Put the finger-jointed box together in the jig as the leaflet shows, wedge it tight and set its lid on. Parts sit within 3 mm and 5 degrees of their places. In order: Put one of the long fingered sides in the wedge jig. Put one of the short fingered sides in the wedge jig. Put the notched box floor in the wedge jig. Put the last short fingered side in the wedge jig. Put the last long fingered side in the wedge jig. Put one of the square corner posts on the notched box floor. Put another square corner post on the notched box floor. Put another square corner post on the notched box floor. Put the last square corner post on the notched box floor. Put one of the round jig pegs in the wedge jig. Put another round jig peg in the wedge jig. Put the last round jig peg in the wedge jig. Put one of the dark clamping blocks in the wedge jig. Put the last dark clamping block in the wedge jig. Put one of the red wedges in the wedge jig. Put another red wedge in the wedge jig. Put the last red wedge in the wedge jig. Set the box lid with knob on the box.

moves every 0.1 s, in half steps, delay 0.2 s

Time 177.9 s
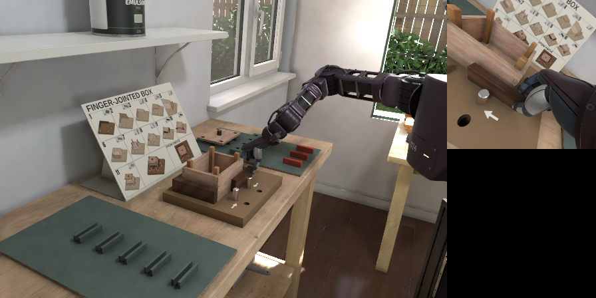C522 R526624516493599484411501545012t513526605i520551605m505550605r492535547l482535543e592558561

Rt500491500i500511500m500513500r500500501l500500501
Rt500480500i500521501m500522500r500498503l501497503
Rt500483500r500499505l500499503
Rt500489500i500511500l500499505
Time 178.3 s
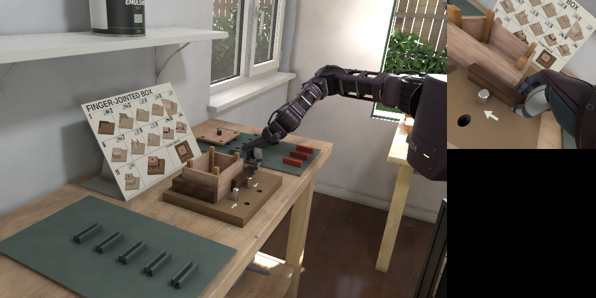C522 R526624516493598484411500545027t513519605i520558605m506559605r492535548l482535543e592558561

Rr500500502l500500504
Rr500500502
R507498504500500503500l501499502
R518498519501502507500r500500502l500500501
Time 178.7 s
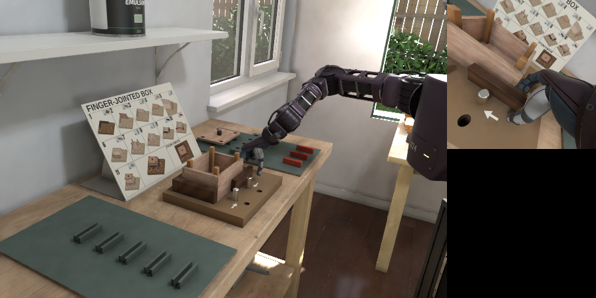C522 R526624516493598484411500545056t513505605i520573606m506574605r492534552l482533548e592558561

R532500527503502514500r500500502l500500501
R542502523501502518500
R547506508498502524500
R547510491494500525500
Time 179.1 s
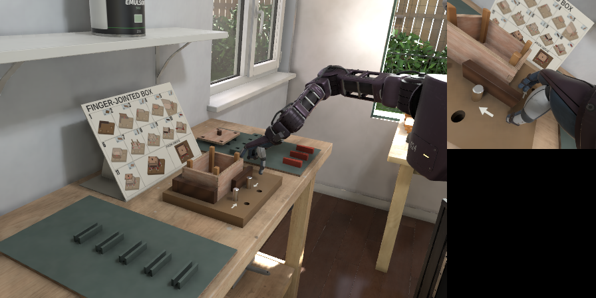C522 R530624520486598485411494546056t513504605i520573606m506574605r492534555l482533550e599559565

R537510478493498524500
R517506472496498515500
R499502467e480506491
R486500466499500501500e468504484
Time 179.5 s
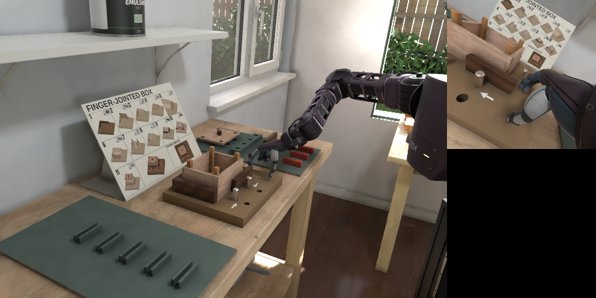C522 R537625519473595483413483546056t513504605i520573606m506574605r492534555l482533550e605562567

R482500464e465500484
R484500466500500500500
R484498466
R485498467
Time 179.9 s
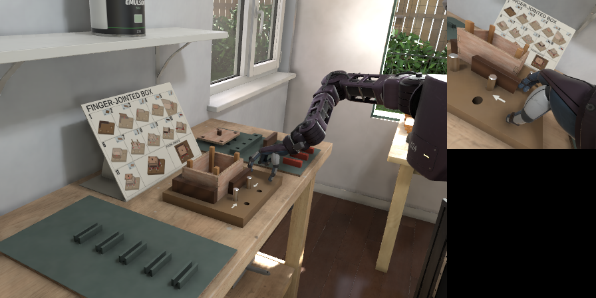C522 R535625512470593481413481546056t513504605i520573606m506574605r492534555l482533550e598564564

R486500472
R490500479
R495500486
hold
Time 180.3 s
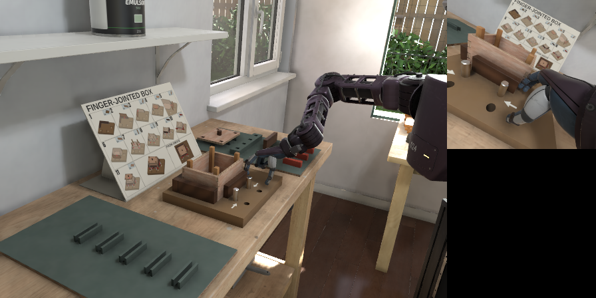C522 R531625506470593481413481546056t513504605i520573606m506574605r492534555l482533550e593565560

hold
hold
R513494507t500509500i500490500m500489500
R527486519
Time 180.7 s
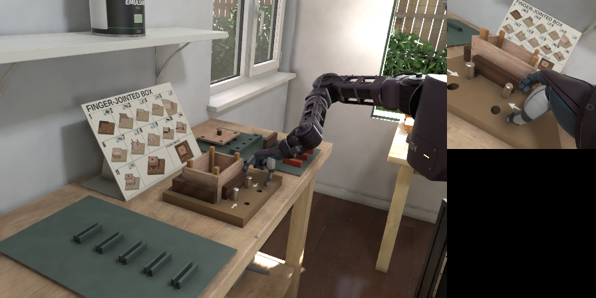C522 R531625505470593481413481546056t513504605i520573605m506574605r492534555l482533550e592565560

R535472533506496500500t500509500i500496500m500495500
R533460543511490497500t500499500i500498500m500499500
R523446550521484493500t500503499i499496499m500496499l500500499
R512440555527480490500i500497500m500497500l501500500
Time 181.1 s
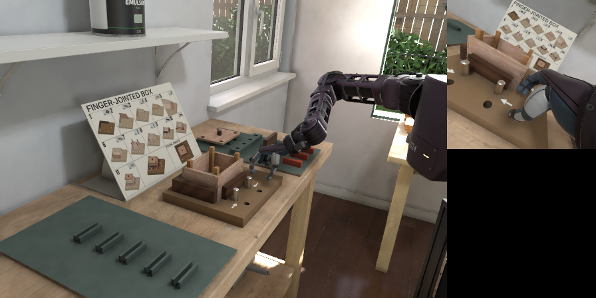C522 R536621511471594484412480543040t513513605i520565606m506565605r492534555l482533550e600562565

R506446569531484486500t500505499i500498499m500498499
R506462586529490483500t499500500i500501500m499500500
R510484602527500482500t500501500
R514502606524506482500
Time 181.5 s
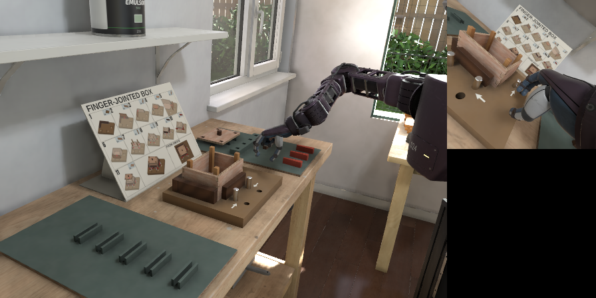C522 R538612523478598497407480531033t513516604i520562605m506562605r492534555l483533550e608557569

R515510608521510482500
R514512609521512482500
R513514611521512482500m501500500
R514514609523512483500
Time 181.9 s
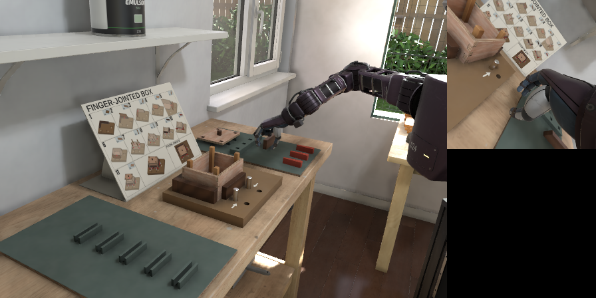C522 R542612547492599514406488533034t512516604i520563605m505562605r492534555l483533550e621556572

R513514608521512482500
R514514606521512482500
R513514608521510482500
R514514609521510485500
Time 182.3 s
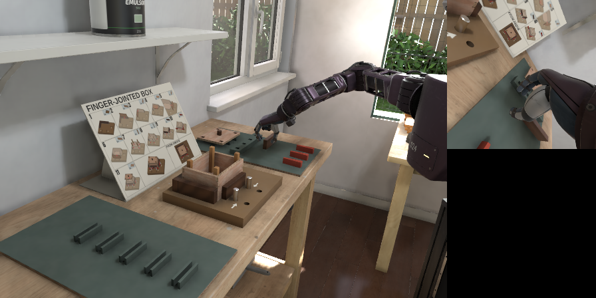C522 R545615569506596528408494539034t513516604i520563605m506562605r492534555l483533550e625556573

R513514608521510485500
R513512602521510485500
R512510581517510486500
R508506554513506490500
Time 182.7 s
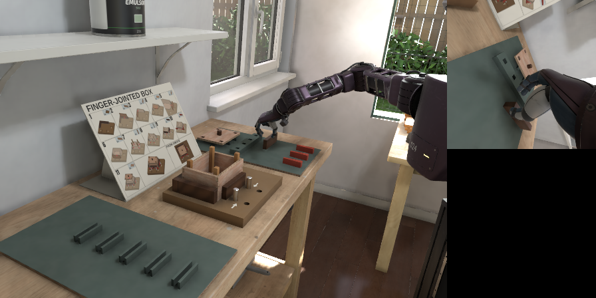C522 R548618589517591538410498544034t513516604i520563605m506562605r492534555l483533550e625556573

R504502527
hold
hold
R500500497
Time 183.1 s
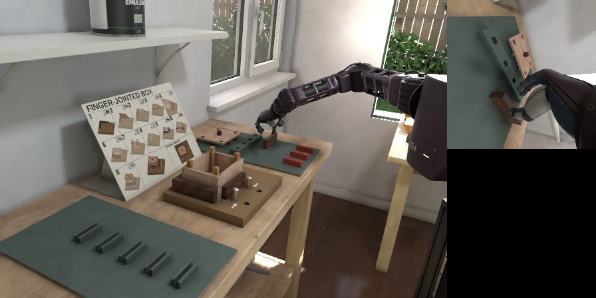C522 R549619599523587544411500547034t513516604i520563605m506562605r492534555l483533550e623557573

hold
R500506497
R500514497
R499528499
R499540499
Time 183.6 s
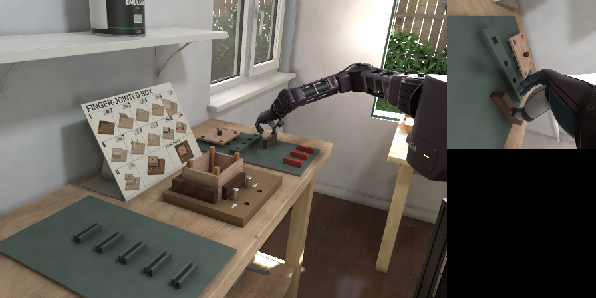C522 R549620599523587544412500547034t513516604i520563605m506562605r492534555l483533550e623557573

R499544499
R501538499
R501524499
hold
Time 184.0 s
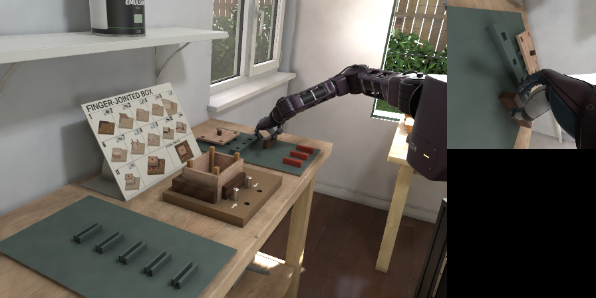C522 R549628599523587544412500547034t513516604i520563605m506562605r492534555l483533550e620558572

hold
hold
Rt500504500i500496500m500496500
hold
Rt500504500i500496500m500496500
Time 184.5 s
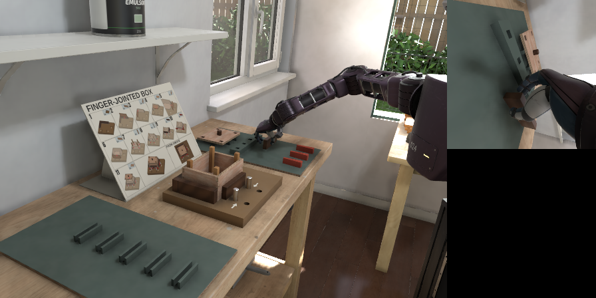C522 R549629599523587544411500547032t513517604i520562605m506562605r492534555l483533550e619559572

Rt500503500i500496500m500496500
Rt500503500i500496500m500496500
Rt500503500i500496500m500496500
Rt500504500i500496500m500496500
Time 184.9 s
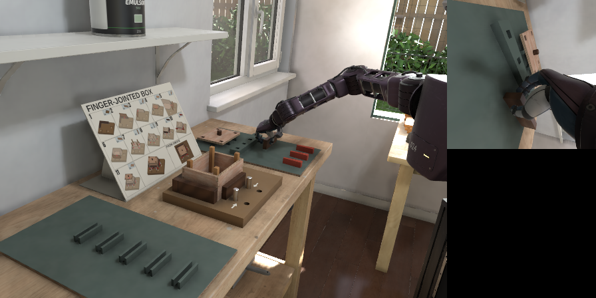C522 R549629599523587544411500547023t513521604i520557605m506557605r492534555l483533550e619559572

Rt500504500i500496500m500496500
Rt500504500i500496500m500496500
Rt500504500i500496500m500495500
Rt500499500i500495500m499500500
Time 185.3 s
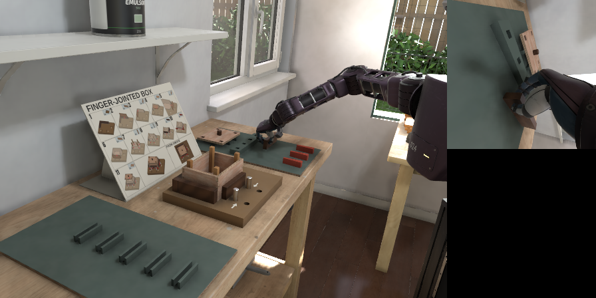C522 R549629599523587544411500547015t513525604i520553605m506552605r492534555l483533550e619559572

Rt500505499i500498500m499498499
Rt501511497i499497499m499496498r500500498l500500498
Rt502517495i499495498m500494497
R500496497t502515495i499494497r500500497l500500498
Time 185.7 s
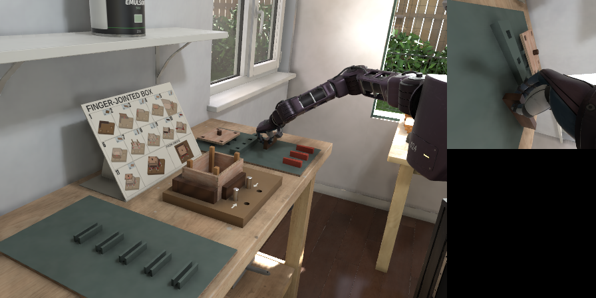C522 R549629599523587544411500547013t513525605i520551606m505551605r492534555l483533550e619559572

R500480497t501515495i499492497m500492497l500500498
R500458497r500500498
R500426497r500500498l500500498
R500402492500498500500r500500498
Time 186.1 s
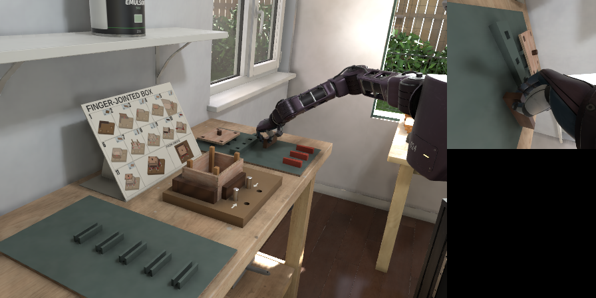C522 R549626599523587544412500547011t513527604i520551605m506551605r492534552l482533547e621558572

R502404473500490497500
R499422450500478494500r500500498l500501498
R497452431500468492500
R497476419500462492500
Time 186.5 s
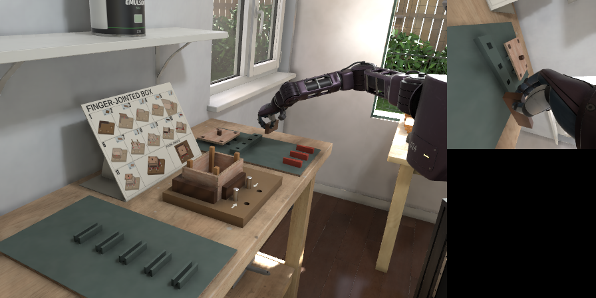C522 R549609595521587545409501540011t513527604i520550605m506551605r492534550l482533545e627555573

R497490411499460490500t502515495r499501499l500501499
R498494412499460490500
R498494412499460490500
R498494409499458490500
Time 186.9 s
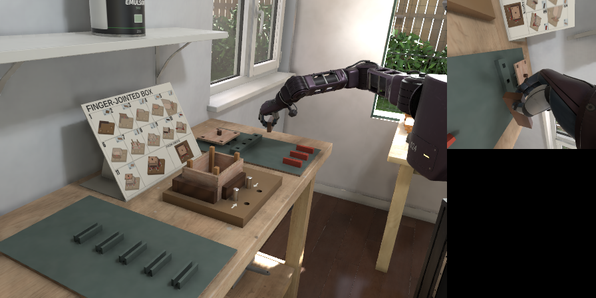C522 R548605579514585550401507515011t513527604i520551605m506551605r491534548l482535544e628555574

R498494409499458490500r500501499l500500499
R497494411499458490500
R496496412499458493500
R493496412497458497500
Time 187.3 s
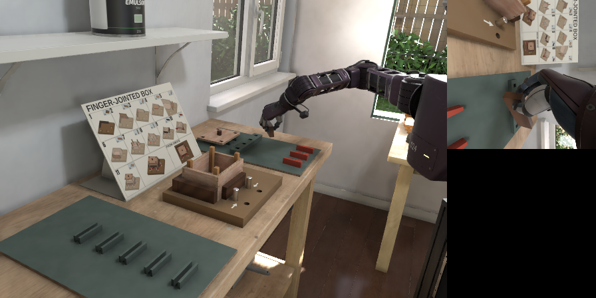C522 R547604562505585552402513487011t513527604i520551605m506551605r491535547l482535543e627555573

R491498414496458499500
R490500412496458501500
R489502414496458504500
R486502416494458506500
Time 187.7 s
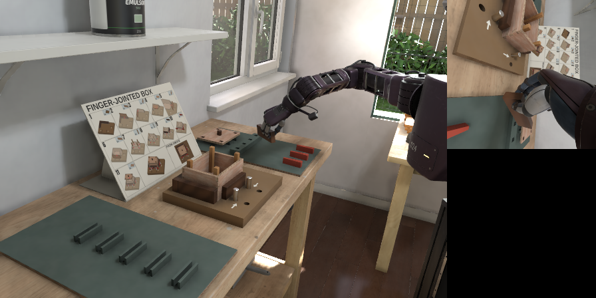C522 R545604545491586550409514460011t513527604i520551605m506551605r491535547l482535543e623555573

R484502418493460507500e475498497
R484504418493458507500e472496494
R486504416493458507500e470498495
R486504419494460508500e468502492
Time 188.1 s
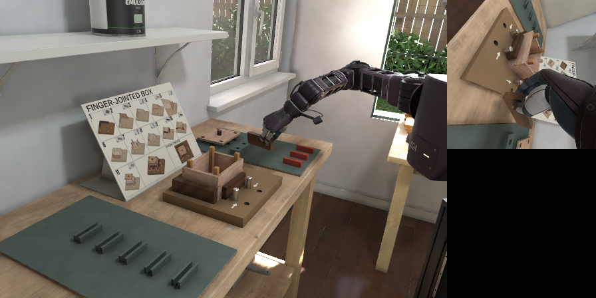C522 R542605529475587542424509436011t513527604i520551605m506551605r491535547l482535543e617555572

R486504419494460508500
R483506425493460507500
R480516445494468506500
R472526468496478504500
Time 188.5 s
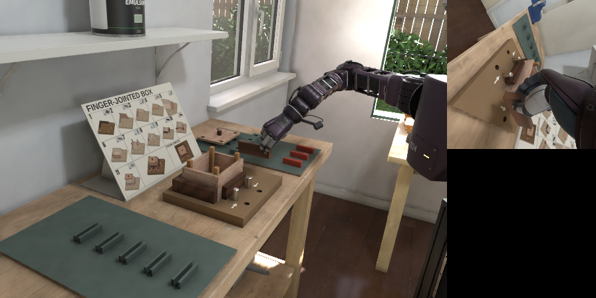C522 R538606513461587530443503418011t513527604i520551605m506551605r491535547l482535543e610556570

R472532491499488501500
R473530504499494501500
R483520505
hold
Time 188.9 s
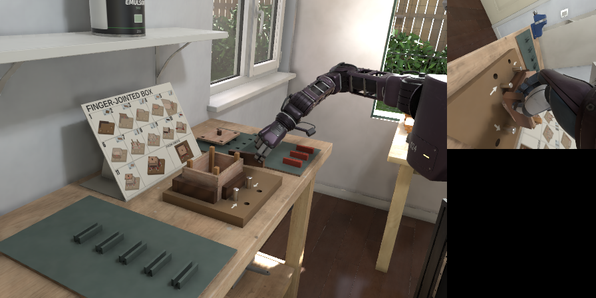C522 R533611510456587524452500412011t513527604i520551605m506551605r491535547l482535543e606557568

hold
hold
R499512499503500503500
R494524500504498504500
R490538501504498507500
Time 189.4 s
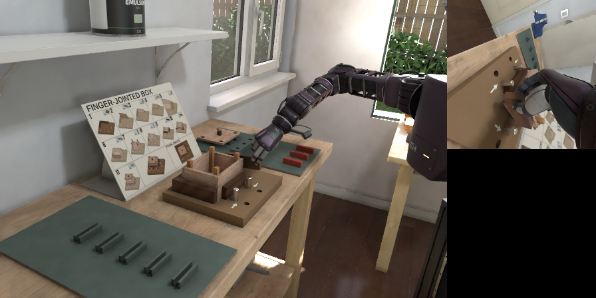C522 R531613511456587523453500412011t513527604i520551605m506551605r491535547l482535543e605558568

R489542500503498509500
R492540497503500506500
R494532494503500503500
R497520494
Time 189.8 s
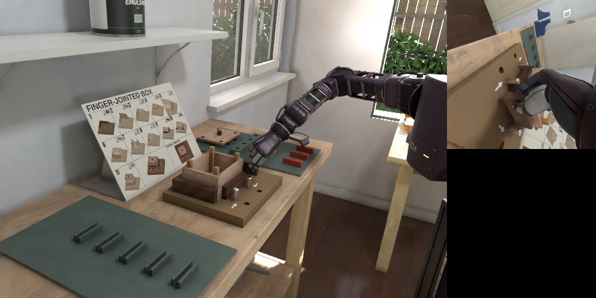C522 R529620511452584525454500411011t513527604i520551605m506551605r491535547l482535543e603562566

R500512494
R500504497
hold
hold
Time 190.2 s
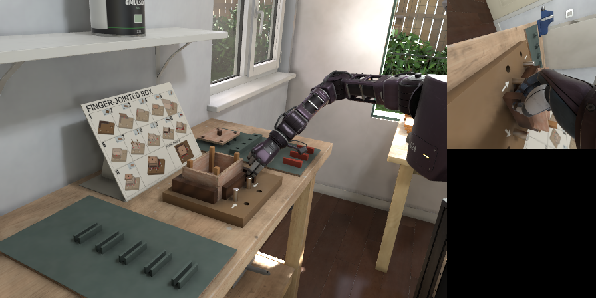C522 R529624510451583526454500411011t513527604i520550605m506550605r491535547l482535543e602563566

R501502499500500500500t500507498i499496499m500496498
Rt500501500i500500501m500499500
Rt500498500i500502500m500502500
Rt500496500i500504500m500505500
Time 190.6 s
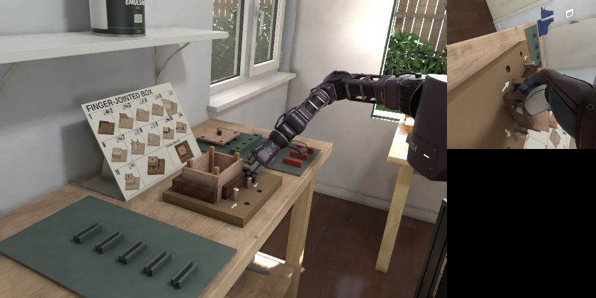C522 R529624511451583526454500411012t513526604i520551605m506550605r491535547l482535543e602563566

Rt500494500i500507499m500508500r500500501l500500501
Rm500507500r500498503l501498502
R500500497t500498500i500504500m500504500r500499505l501498504
Rl500499503
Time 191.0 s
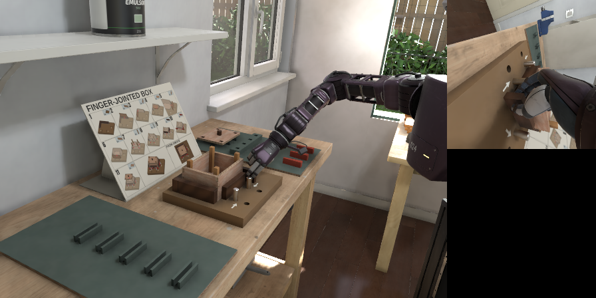C522 R529624511451583526454500411020t513522605i520555605m506555605r491535547l481535543e602563566

R509498494r500500502l500500502
R526498486r500500502l500500503
R540498486499500499500l500500502
R547498496497500494500r500500502
